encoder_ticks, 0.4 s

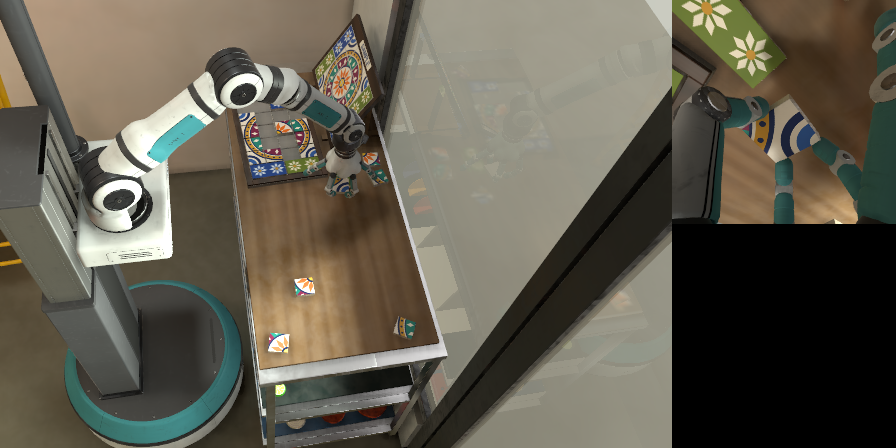R joints -16 50 87 -1 42 118, 638 165 82, 0 -2 -100, -19 -98 1, 54, tips 0 -34 147, 100 -33 139, 21 29 146, -21 29 146, -101 -33 139. Torso joints 745. Base. Camera 300 -886 1539, 17 52 -83, 98 -18 9
1864,2622,3038,2034,2531,3393,54,0,-34,147,100,-33,139,21,29,146,-21,29,146,-101,-33,139,745,0,0,2048

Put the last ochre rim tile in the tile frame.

1750,2579,3093,2010,2522,3174,39,0,-30,145,100,-33,139,19,26,145,-18,25,145,-105,-34,136,745,0,0,2048
